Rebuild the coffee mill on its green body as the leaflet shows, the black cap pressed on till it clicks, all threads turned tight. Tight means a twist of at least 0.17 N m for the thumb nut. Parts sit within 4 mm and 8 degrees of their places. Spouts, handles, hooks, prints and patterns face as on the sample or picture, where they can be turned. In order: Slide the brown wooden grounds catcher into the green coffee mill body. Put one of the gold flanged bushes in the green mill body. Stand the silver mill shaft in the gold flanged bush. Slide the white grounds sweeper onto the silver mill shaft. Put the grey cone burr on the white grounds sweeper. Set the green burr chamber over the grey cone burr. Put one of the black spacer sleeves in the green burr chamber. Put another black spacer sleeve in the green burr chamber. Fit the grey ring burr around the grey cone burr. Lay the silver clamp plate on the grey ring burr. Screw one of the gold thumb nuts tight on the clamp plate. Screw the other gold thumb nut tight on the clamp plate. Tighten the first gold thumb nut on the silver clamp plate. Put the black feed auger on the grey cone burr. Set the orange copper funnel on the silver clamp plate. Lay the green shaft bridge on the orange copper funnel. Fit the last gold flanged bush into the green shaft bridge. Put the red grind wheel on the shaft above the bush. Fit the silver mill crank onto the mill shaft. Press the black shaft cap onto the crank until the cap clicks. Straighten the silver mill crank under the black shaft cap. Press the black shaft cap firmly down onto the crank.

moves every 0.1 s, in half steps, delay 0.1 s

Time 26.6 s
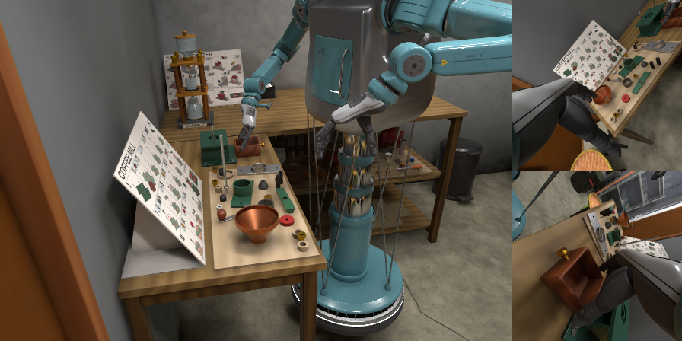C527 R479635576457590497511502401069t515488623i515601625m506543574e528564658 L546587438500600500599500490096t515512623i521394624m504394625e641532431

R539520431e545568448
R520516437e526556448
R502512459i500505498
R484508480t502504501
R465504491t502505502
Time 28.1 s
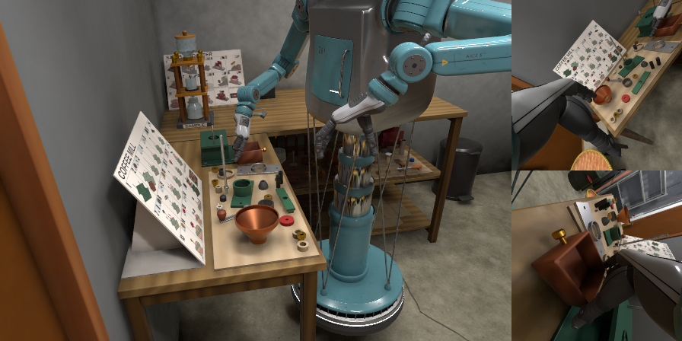C527 R471639559457590497511502401072t516488623i516606623m506543574e524578643 L546587438500600500599500490096t515512623i521394624m504394625e641532431

R500498500i499502499
R500484500t499504501
R504474501499498498500
R520476503500498489500t500499500i500501500
R534484505502498482500t500497499i501500500
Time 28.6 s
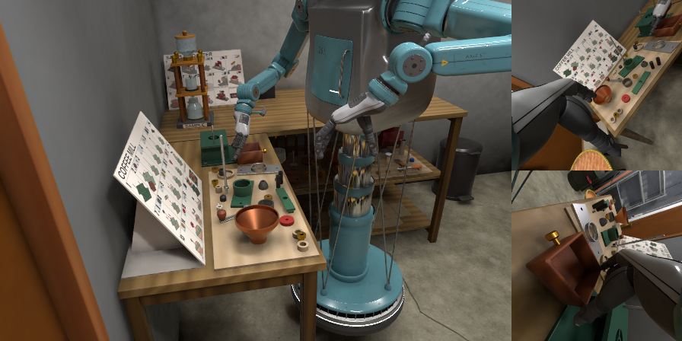C527 R471636559457590496512501401068t515491624i515606624m506543574e523577644 L546587438500600500599500490096t515512623i521394624m504394625e641532431

R541492507503496478500
R543498506500496477500
R538500505501496478500
R533500503502498482500
R518500502500498489500
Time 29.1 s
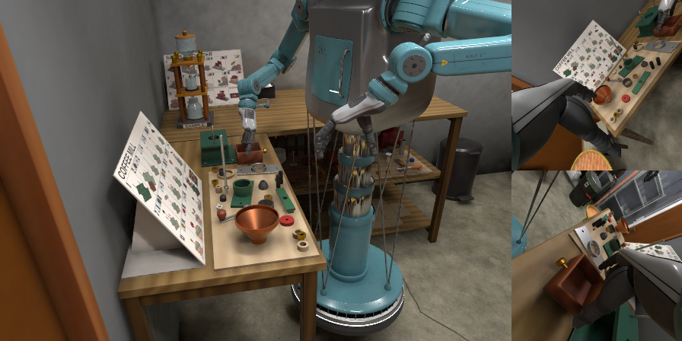C527 R482634560475597496515500401071t515489623i516606624m506543574e522574647 L546587438500600500599500490096t515512623i521394624m504394625e641532431

hold
R498500501
Rt501499500
hold
hold
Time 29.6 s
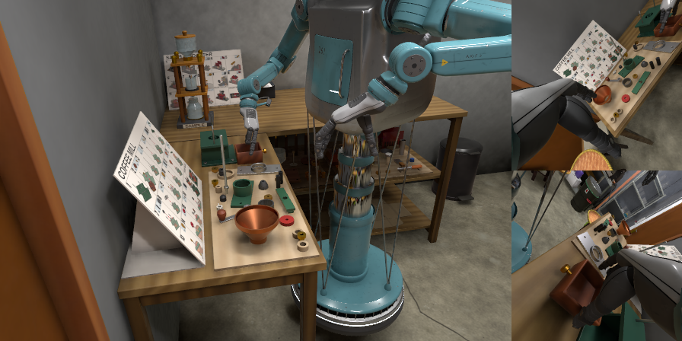C527 R484634561479598496516500401071t515488623i516606624m506543574e521573647 L546587438500600500599500490096t515512623i521394624m504394625e641532431

hold
hold
R502500499500502500500
R502502499502504499500
R500508500
R500514500500502500500
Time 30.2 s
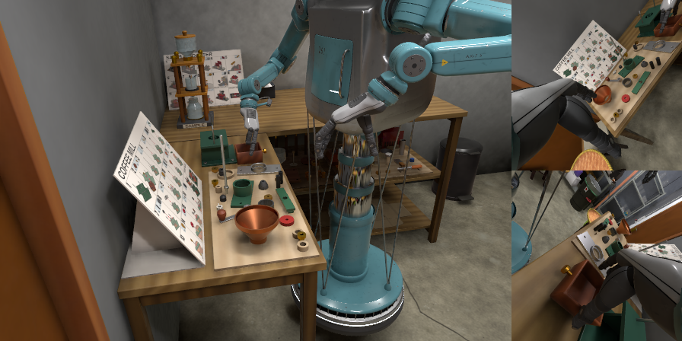C527 R485634561479598497514500401072t515487623i516606624m506543574e522574647 L546587438500600500599500490096t515512623i521394624m504394625e641532431

hold
hold
hold
Rt500503501i500491502
Rt500505502i500489502
hold
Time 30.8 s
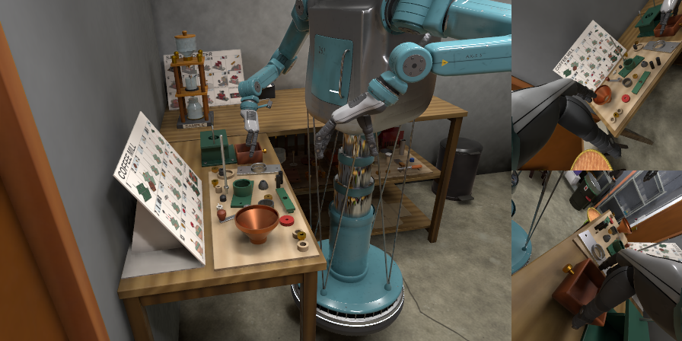C527 R485636561479598497513500401069t516489623i516601625m506543574e522574647 L546587438500600500599500490096t515512623i521394624m504394625e641532431

Rt499504501i499494500
Rt499505500i499495500
Rt500505500i500495500
Rt500502501i500497501
Rt500507502i500491501m500500498
Rt500514503i501485501m500500497
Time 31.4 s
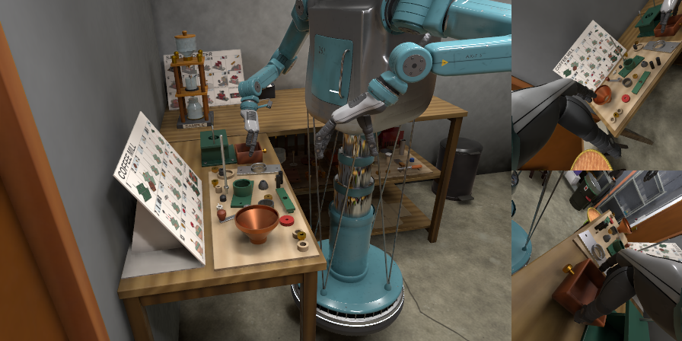C527 R485636561479598497513500401059t515494624i515593625m506543574e522574647 L546587438500600500599500490096t515512623i521394624m504394625e641532431

Rt500518503i501484501m500500497
Rm500500497
Rm500500497
Ri500483500m500500497
Rm500500497
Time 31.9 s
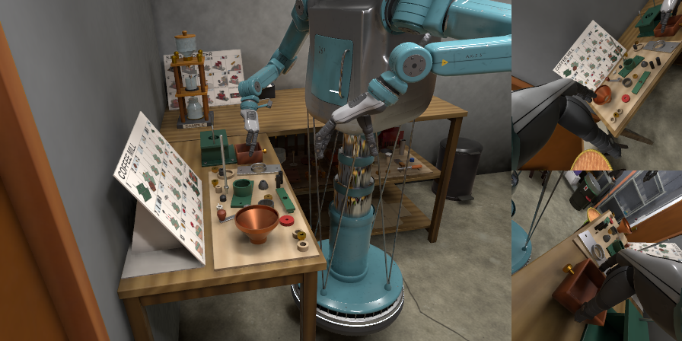C527 R485636561479598497513500401057t515496625i515593626m506543569e522574647 L546587438500600500599500490096t515512623i521394624m504394625e641532431

hold
Rm500500497
R498490501e503502501
R497472503499500498500i501483501m500500497e498492507
R493462517494498494500e489474523
R485468540486496486500e483452540
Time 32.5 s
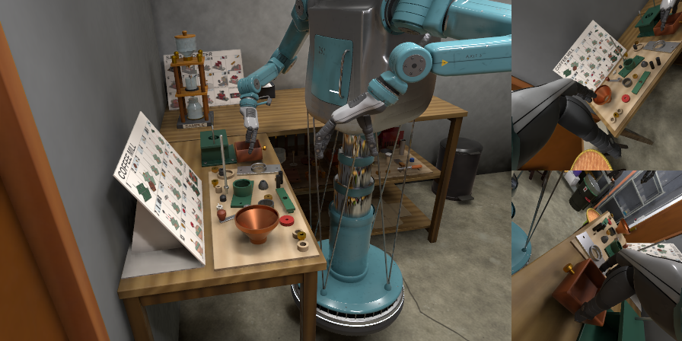C527 R484632561480598496514499401058t515496625i515593625m506543564e522574647 L546587438500600500599500490096t515512623i521394624m504394625e641532431

R478482557482496479500t500514502m500501499e483446542
R474492563481496477500e491456533
R479504552482498481500
R486518537486498486500
R493522522493498492500
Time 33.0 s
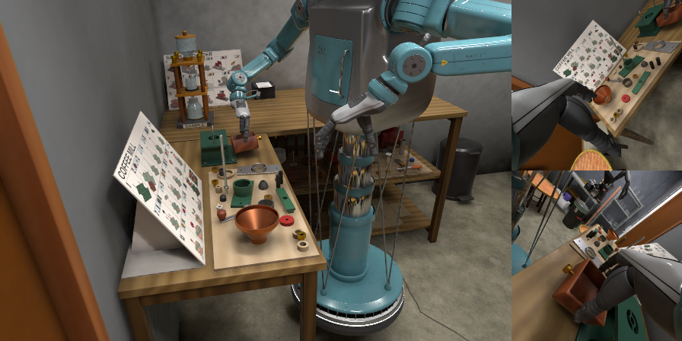C527 R480630574497598481515482403058t515495625i515593626m506544563e519563656 L546587438500600500599500490096t515512623i521394624m504394625e641532431

hold
hold
R500500500
hold
R499500498502500499500
